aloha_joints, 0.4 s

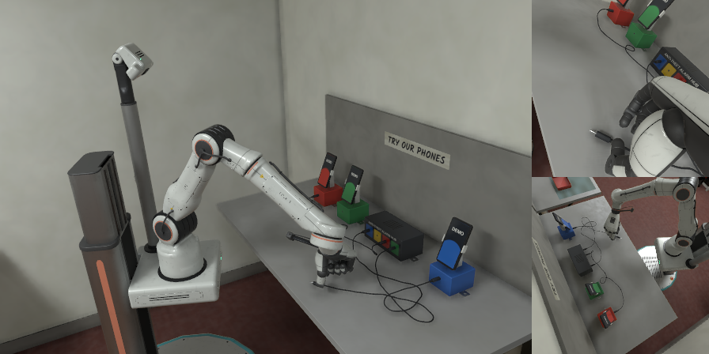R joints 31 28 101 -118 -79 93, 538 -139 822, -14 7 -99, 50 87 -1, 11, tips 25 44 154, 25 90 157, 9 61 105, -14 57 94, -30 55 85. Torso joints 419. Base. Camera 348 -1332 1697, 2 92 -38, 100 -5 -7
[0.545, 0.481, 1.762, -2.056, -1.383, 1.624, 0.08, 0.025, 0.044, 0.154, 0.025, 0.090, 0.157, 0.009, 0.061, 0.105, -0.014, 0.057, 0.094, -0.030, 0.055, 0.085, 0.419, 0.000, 0.000, 0.000]

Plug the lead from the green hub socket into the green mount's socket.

[0.537, 0.484, 1.762, -2.073, -1.379, 1.634, 0.08, 0.025, 0.044, 0.154, 0.024, 0.090, 0.157, 0.009, 0.062, 0.105, -0.014, 0.057, 0.094, -0.030, 0.056, 0.084, 0.419, 0.000, 0.000, 0.000]
